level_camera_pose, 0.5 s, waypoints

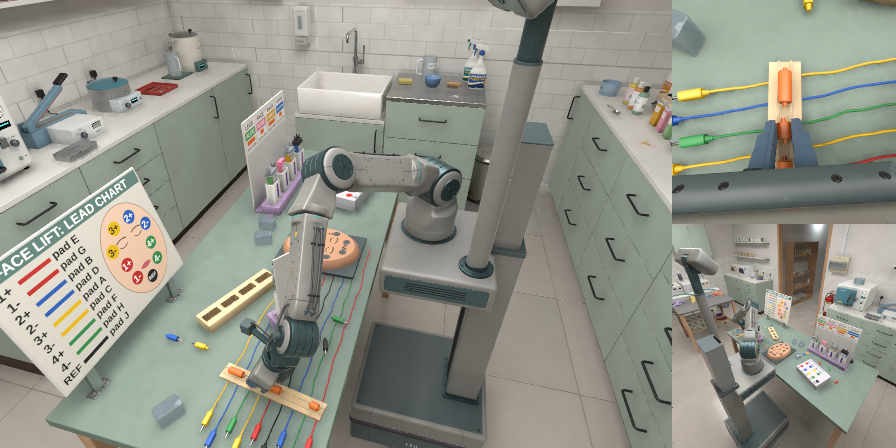R -191 805 538, -50 84 19, 34 -1 94, 15. Base. Camera 831, -1 58 81, 100 1 0
R452701384450584519534499594015 B500500500

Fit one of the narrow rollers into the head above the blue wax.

R436684414491599505557501582013
